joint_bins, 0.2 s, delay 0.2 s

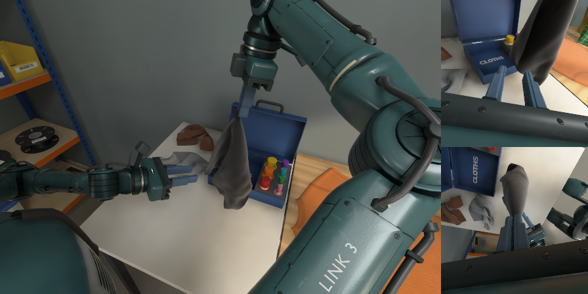R joints 125 27 -99 70 124 -105 109, 489 -146 365, -6 11 -99, -89 -46 1, 2. L joints 47 34 -68 132 5 -56 53, 435 -33 165, 71 -64 -29, -67 -75 0, 28. Torso joints 363. Base. Camera 78 -235 605, 73 24 -64, 35 -93 5

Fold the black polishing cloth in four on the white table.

128 128 128 128 128 128 128 8 125 117 128 121 117 121 131 66 128 128 128 128
